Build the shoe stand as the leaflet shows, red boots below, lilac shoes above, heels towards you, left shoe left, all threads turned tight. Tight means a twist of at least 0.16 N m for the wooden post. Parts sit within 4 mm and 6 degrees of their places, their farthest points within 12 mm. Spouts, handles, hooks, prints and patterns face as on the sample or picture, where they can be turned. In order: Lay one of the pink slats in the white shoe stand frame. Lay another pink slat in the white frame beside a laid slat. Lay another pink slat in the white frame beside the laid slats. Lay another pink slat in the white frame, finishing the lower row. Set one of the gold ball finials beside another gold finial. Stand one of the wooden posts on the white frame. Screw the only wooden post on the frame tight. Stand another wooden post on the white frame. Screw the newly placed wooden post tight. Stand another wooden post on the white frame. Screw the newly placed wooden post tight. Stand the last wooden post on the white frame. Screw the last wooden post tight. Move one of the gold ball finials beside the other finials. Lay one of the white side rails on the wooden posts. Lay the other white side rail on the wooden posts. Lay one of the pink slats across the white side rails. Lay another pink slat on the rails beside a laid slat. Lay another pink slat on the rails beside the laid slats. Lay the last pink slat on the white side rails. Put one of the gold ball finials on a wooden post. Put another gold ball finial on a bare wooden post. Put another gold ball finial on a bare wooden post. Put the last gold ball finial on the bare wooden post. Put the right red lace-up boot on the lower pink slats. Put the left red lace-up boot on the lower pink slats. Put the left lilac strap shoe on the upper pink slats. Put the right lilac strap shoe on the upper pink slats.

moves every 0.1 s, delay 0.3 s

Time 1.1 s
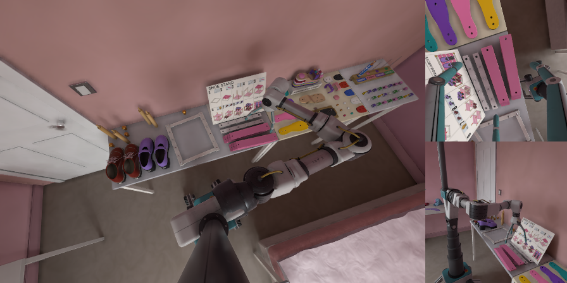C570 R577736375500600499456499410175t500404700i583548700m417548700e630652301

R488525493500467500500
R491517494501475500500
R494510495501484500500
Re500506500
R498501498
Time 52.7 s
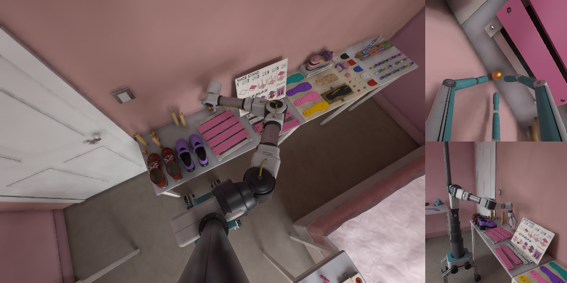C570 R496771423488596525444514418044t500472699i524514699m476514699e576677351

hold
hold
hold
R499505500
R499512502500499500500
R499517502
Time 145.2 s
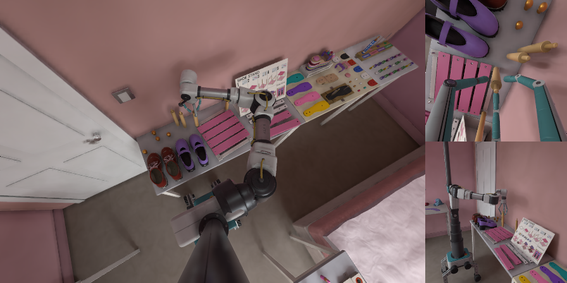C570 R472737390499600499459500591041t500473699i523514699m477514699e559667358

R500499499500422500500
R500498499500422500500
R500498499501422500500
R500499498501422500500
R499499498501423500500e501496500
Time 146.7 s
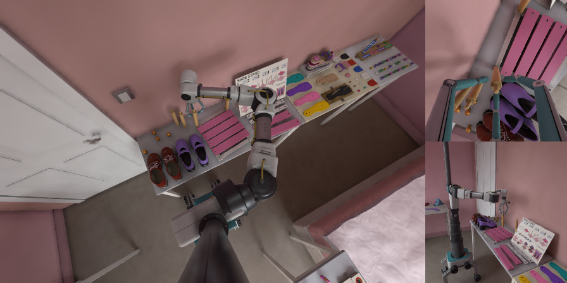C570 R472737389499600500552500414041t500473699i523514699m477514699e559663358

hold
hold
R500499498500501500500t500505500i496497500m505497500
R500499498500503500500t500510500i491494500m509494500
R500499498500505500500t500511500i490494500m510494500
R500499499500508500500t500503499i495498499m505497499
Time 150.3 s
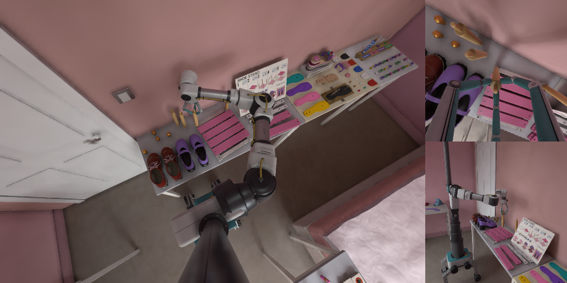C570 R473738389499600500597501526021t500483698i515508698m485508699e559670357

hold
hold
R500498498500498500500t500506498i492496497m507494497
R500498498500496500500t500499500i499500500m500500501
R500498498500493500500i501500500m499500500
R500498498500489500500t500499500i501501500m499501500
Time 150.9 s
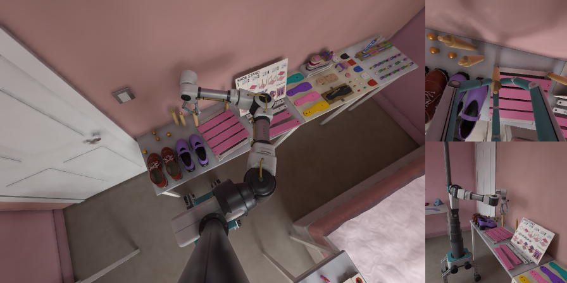C570 R472738389499600500599501517021t500483698i514508698m485508699e559671357

R500499499500480500500t500498500i501501500m498501500
R499499499500470500500t500497500i502501500m498501500
R499499499500455500500t500493500i506503500m494504500e499495501
R499499498501442500500i506503500m494504500
R500498499501434500500
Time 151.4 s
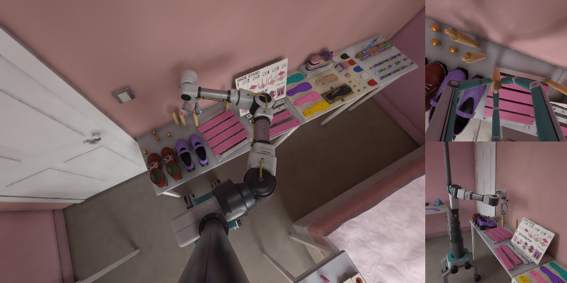C570 R472737389499600499593501537027t500479699i517510699m483510699e559671357

R500499499501430500500i502501500
R500498499500429500500t500499500e500494501
R499499498500428500500t500499501
R499498498500428500500
R500499498500428500500
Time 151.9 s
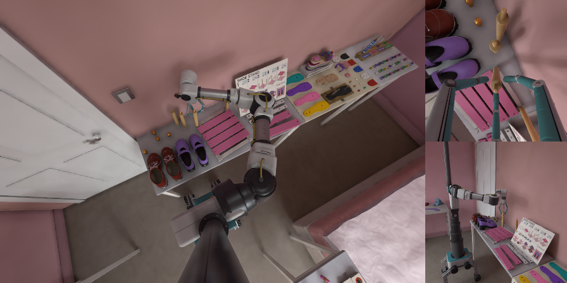C570 R472738389500600500539500592040t500473699i523513699m477514699e559669357

R500498499500428501500e503495500
R500499499500428501500
R499498499501428501500
R499499498501428500500
R499499498501428500500e501497500
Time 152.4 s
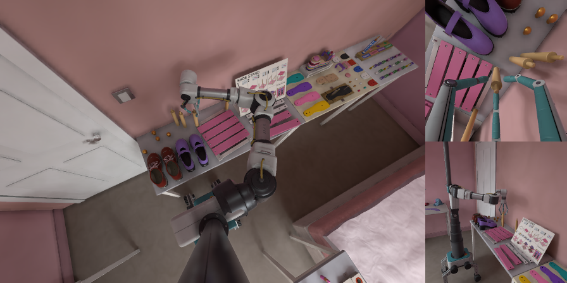C570 R472737389500600499443500582041t500472700i523513699m477514699e559667358

R500499498501428500500
R500499499500428500500
R500498499500428500500e502494500
R499498499500428500500
R499498499501428500500
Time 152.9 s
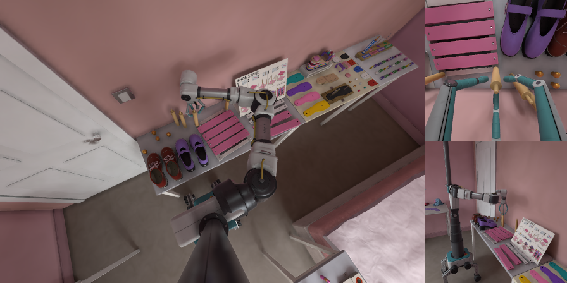C570 R472738389499600500401499484041t500472700i523513699m477514699e559665358

R499499498501428500500
R499499498501428501500
R500499498500428501500e502497500
R500499499500428500500
R500498499501428500500
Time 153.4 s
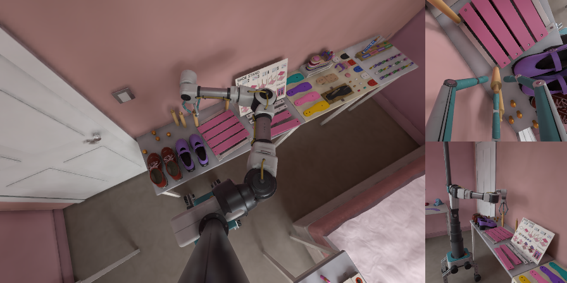C570 R472737389500600500461500408041t500472700i523513699m477514699e559664358

R499499499501432500500
R499499498501451500500
R500499498500472500500
hold
hold
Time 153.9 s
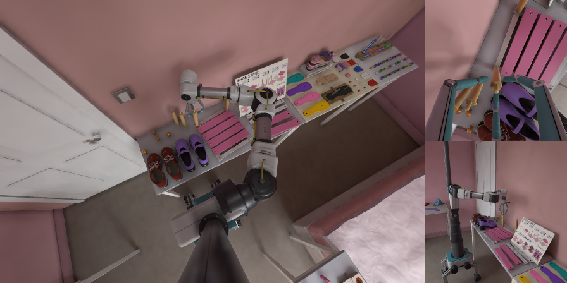C570 R472737389500600500547500412041t500472700i523513699m477514699e559663358

hold
hold
R499498499500502500500t500506500i496498500m505497500
R499498499500503500500t500512500i491495500m509495500
R499498499500505500500t500511500i491494501m510494500e501496500
R499499499500508500500t500504499i495497499m505497499
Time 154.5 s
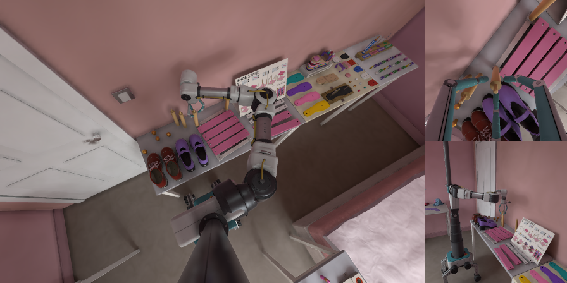C570 R472737389500600499561500420039t500474700i522513699m477513699e559663358

R500499498500517500500t500507497i491495497m509494497
R500499498500528500500t500513495i485492493m515491493
R500499499500544500500i484492494m515490494
R500498499500557499500
R500498498500566499500e499503500
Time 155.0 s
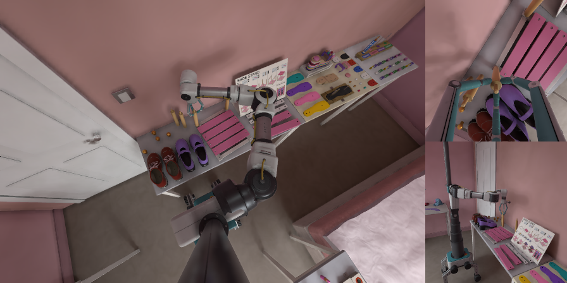C570 R472738389499600499550500413022t500482699i515508699m485509699e559662358

R500498498500571499500
R500498498500572500500
R500498499500573500500e500502500
R500498499500573500500
R499498499500573499500
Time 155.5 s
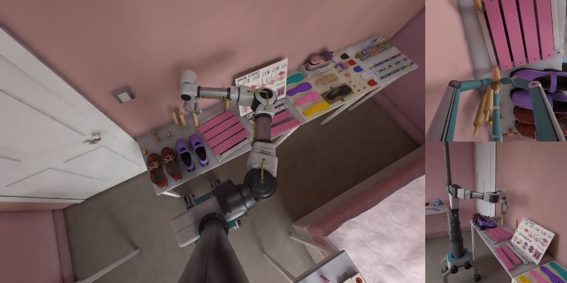C570 R473738389500600499469499405021t500483699i515508699m485509699e559664358

R499498498500572500500
R499498498499572500500e499503500
R500498498499572500500
R500498499499573500500
R500498499500573499500m514489494
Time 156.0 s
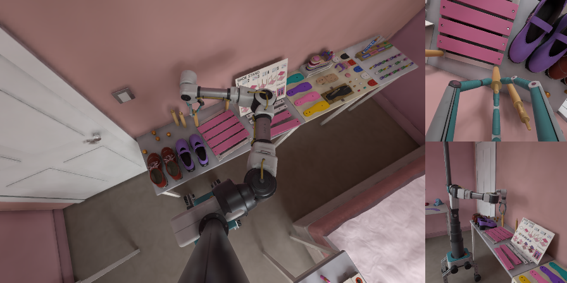C570 R472738389499600500403499477021t500483699i515508699m486509699e559665358

R500498499500573499500e499503500
R500498498500573499500
R500498498500573500500
R500498498500572500500
R500498499500572500500e502503499
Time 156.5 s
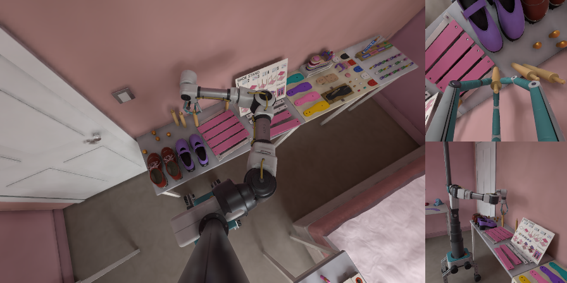C570 R473738389500600500437500578021t500483699i515508699m486509699e559667358

R500498499500572500500
R500498499500573500500
R500498498500573500500
R500498498500573500500e501505499
R499498499499573500500
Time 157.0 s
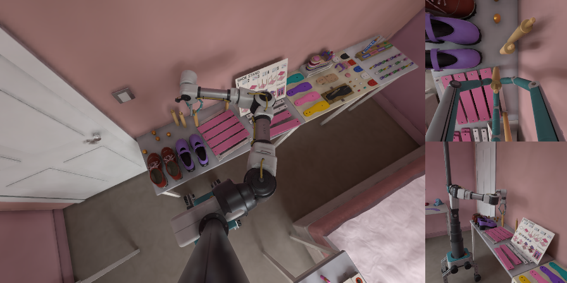C570 R473738389499600500533500594021t500483699i515508699m486509699e559668357

R499498499499569500500
R499498499500550500500
R500498498
R500498498500511500500
Ri485493494m514488494
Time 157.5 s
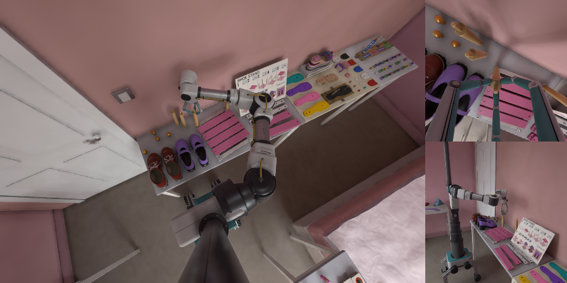C570 R472738389499600499596501526021t500483699i515508699m485508699e559671357

hold
hold
R499498498500498500500t500506498i492496497m507495497
R499498498500496500500t500501500i501500500m500501500
R500498498500493500500t500499500m500501500
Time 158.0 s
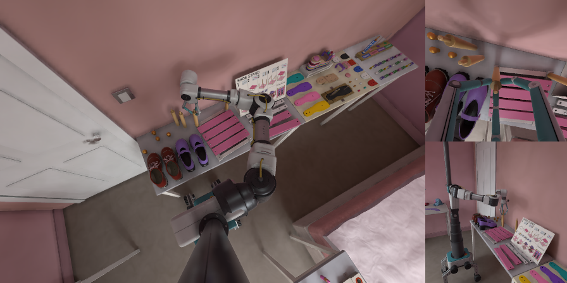C570 R472738389499600499599501517021t500483699i514508698m485508699e559671357

R500498498501489500500t500498500i502500500m499501500e500496501
R500499498501480500500t500498500i502500500m499501500
R500499499501470500500t500497500i502501500m498501500
R499499499500455500500t500493500i506504500m494504500
R499498499500442500500
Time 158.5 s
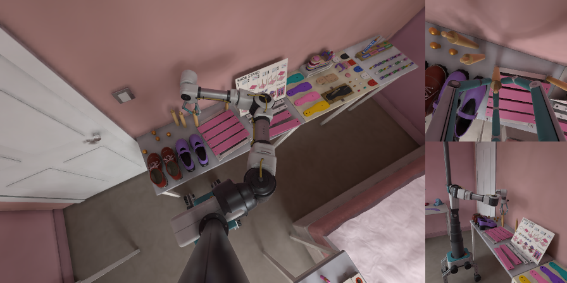C570 R472738389499600500597501526025t500481699i517509699m483509699e559671357

R499498499500433500500m495503500e500494501
R500499498501428500500
R500499499501427500500i501501501
R500499498500427500500t500499501
R500499499500427500500e502495500
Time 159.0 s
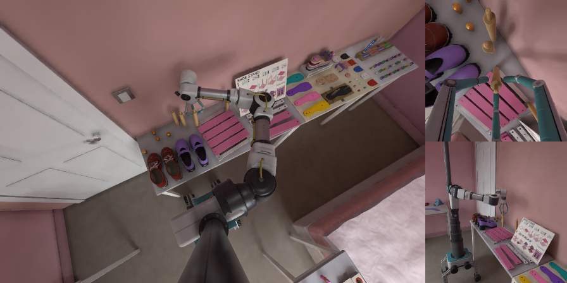C570 R472738389500600499547501588040t500473699i523513699m477514699e559669357

R499499499500427500500
R499498499500427501500
R499498498500427501500
R499499498501427500500e502495500
R500499498501427500500
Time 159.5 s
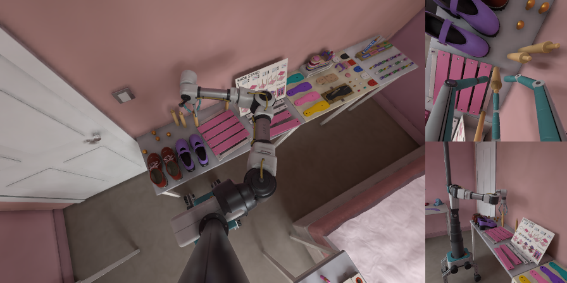C570 R472738390500600499449500586042t500472700i524514700m476514699e559667358

R500499498501427500500
R500498499500427500500
R499498499500427500500e501496500
R499498499500427500500
R499499498501426500500
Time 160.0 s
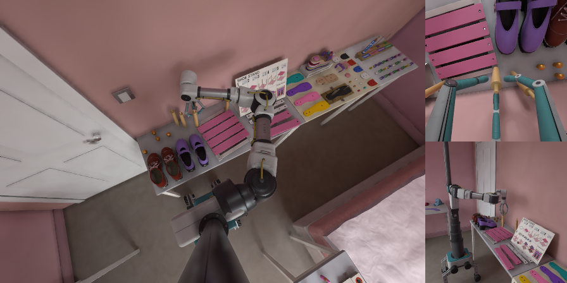C570 R472738389500600500400500500042t500472700i524514700m476514699e559666358

R500499498501426500500
R500499498501427501500e503496500
R500499499500427501500
R499498499500427500500
R499498499500427500500
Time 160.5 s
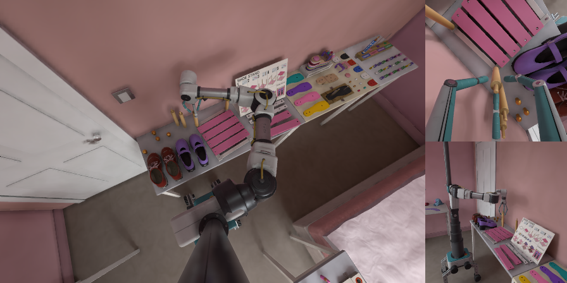C570 R472738389500600500449500414042t500472700i524514700m476514699e559664358

R499499498501427500500e501497500
R500499498501431500500
R500499498501450500500
R500498499500472500500
hold
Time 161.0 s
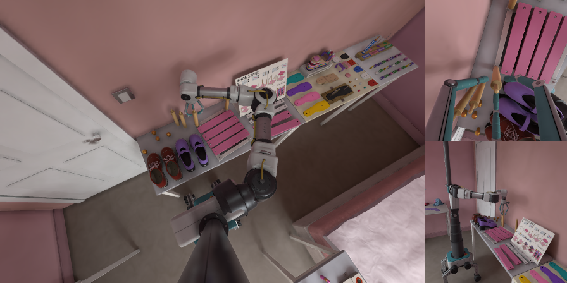C570 R472738389500600500547500412042t500472700i524514700m476514699e559663358

hold
hold
hold
R499499498t500507500i495497500m504498501
R499499498500502500500t500512500i490494500m509495501
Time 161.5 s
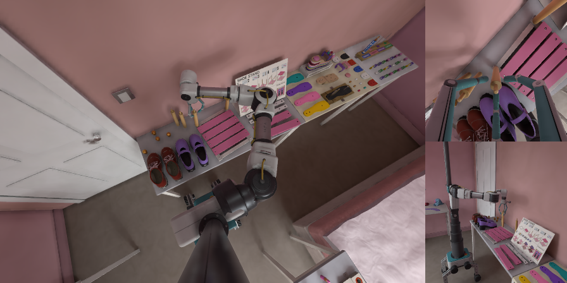C570 R472738389500600499567500426042t500472700i524514700m476514699e559662358

R499499498500505500500t500507500i490494500m510494500
R500499498500508500500t500506500i495497500m505497500
R500499498500517500500t500504499i497498499m503498499
R500499499500528500500t500509497i492496497m507495497
R500499499500543500500t500513495i486493494m513492494e501500500
R500499499500555500500t500514495i484492493m515491494
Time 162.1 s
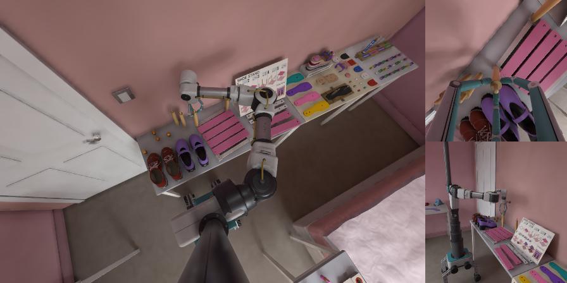C570 R472738389500600499560500420023t500482700i516509700m484510700e559663358

R500498498500563499500
R500498498500566499500t500510497i488493496m511492496
R499498498500568499500
R500498498500568500500e500502500
R500498498500568500500
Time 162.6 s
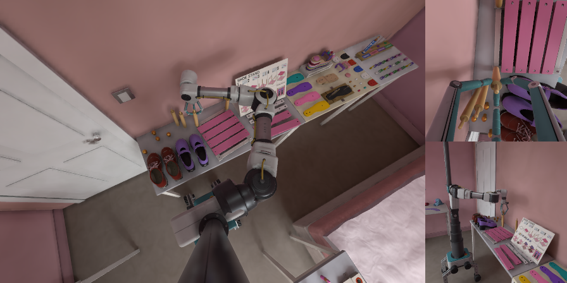C570 R472738389500600499491499400021t500484699i515509699m485509699e559663358

R500498498500568500500
R499498498500568500500
R499498498500568500500e499503500
R499499498499568500500
R499498498499568500500
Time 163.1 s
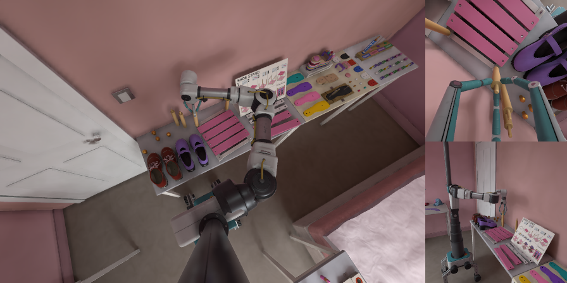C570 R473738389499600500418499442021t500484699i515509699m485509699e559664358

R499498499499569500500e499503500
R499498499500569499500
R499498498500569499500
R499498498500568499500
R500499498500568500500e502504499
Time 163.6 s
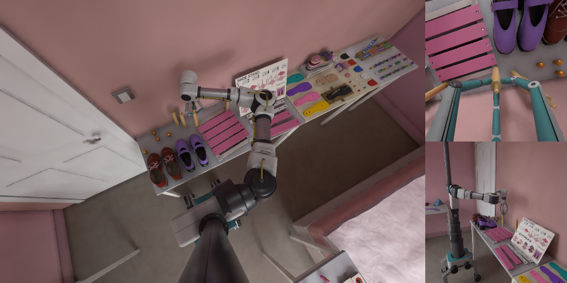C570 R472738389499600499410500543021t500484699i515509699m485509699e559666358

R500499499500565500500
R500498499500547500500
R500498499500526500500i487494495m510492496
hold
hold
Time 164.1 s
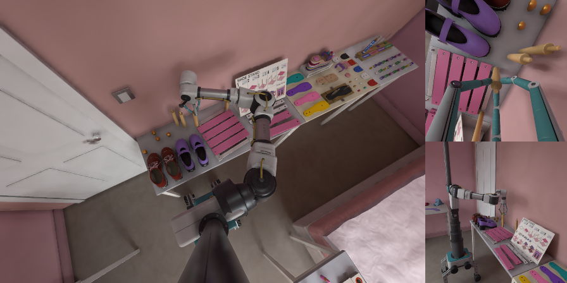C570 R472738389500600500478500598021t500484699i515509699m485509699e559668358

hold
hold
R500498499500507500500t500516494i479489491m519487492
R500498499500514500500t500525490i468483485m529481486
R500498499500521500500t500526489i467482483m531480484
R499498499500525500500
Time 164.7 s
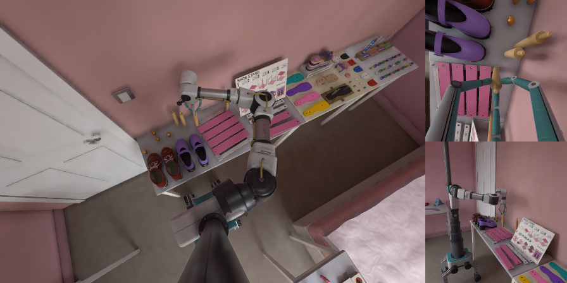C570 R472738389500600500487500599021t500484699i515509699m485509699e559668358

R499498499500527500500t500529487i462479480m535477481e501499500
R499498499500528500500t500533486i458478477m538474478
R499498499500528500500t500536484i453476473m541471475
R499498499500528500500i452478473
R499498499500528500500m539470476
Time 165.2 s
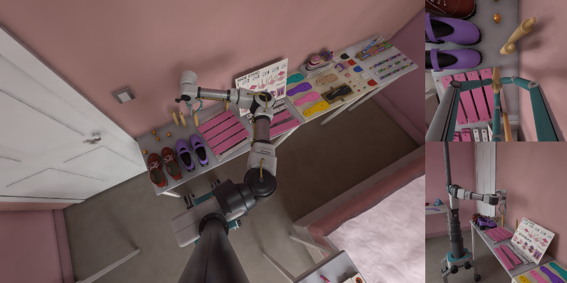C570 R472738389499600499521501598019t500484698i516507699m488510698e559668358

R499497499500528500500i451481474m537469476
R499497499500528500500
R498497500500528500500i448483473m534466476
R498497500500529500500i447485473
R499498499500527500500t501536484m533463476
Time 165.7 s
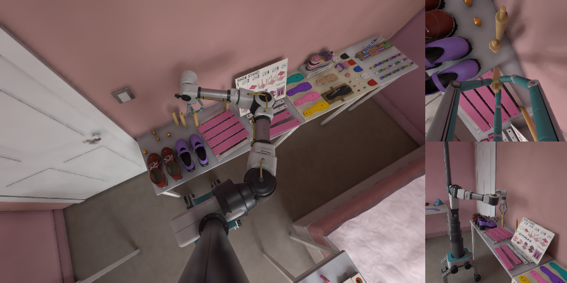C570 R473738389499600499557501582020t500484698i518504699m491512698e559669357

R500498499500520500500t501536484i448488473m533460475e501498500
Rt501536484i447491473m531458475
Rt501535484i446493473m529456475
Rt501535484i446494473m529454474
Rt501536484i446495473m529453474
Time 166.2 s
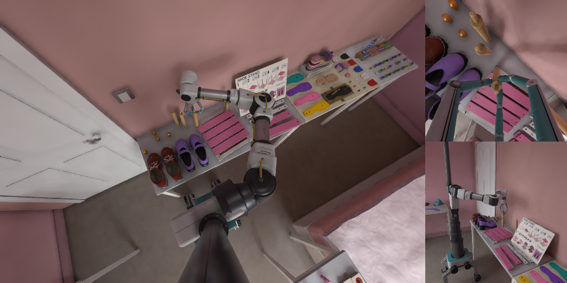C570 R472738389499600499580501561019t500485698i517501698m493515698e559670357

Rt501536484i446496473m528452473
R500497499t501519494i471495489m516474490
Rt500499500i500499500m500500501
R500496499i501500500m499501500
Rt500499500i501501500m499501500
Rt500499499i501502499m498500499
Ri501502500m498500500
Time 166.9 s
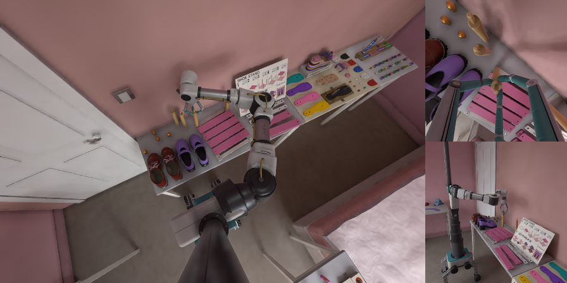C570 R472738389499600499580501560023t500483699i518500699m491516699e559669357

R500499498t500492500i506508500m490501500
Rt500490501i505509501m489499501
Rt500493501i503508501m491498501
Rt500499501i500505501
R499494498t500499500i502504500m496500500
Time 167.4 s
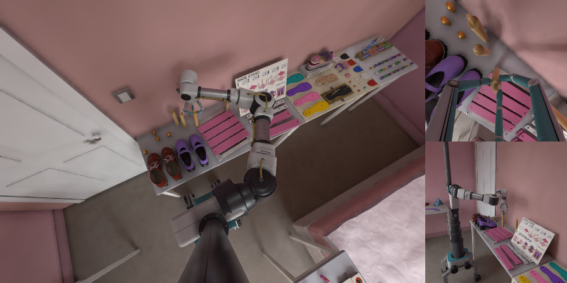C570 R472738390499600499581501559033t500476698i522506699m484517699e559669357

R499485498
R499476499t500498500m497500500
R500471498
R500471498500496500500
R500474499501490500500
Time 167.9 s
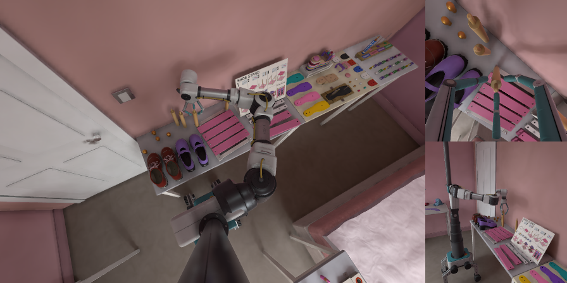C570 R472735389499600499581501559045t500471699i525514699m476515699e559668358

R499480499501477500500
R499486498502461500500
R498491498502447500500
R498494498502438500500e503494500
R497495498503434500500
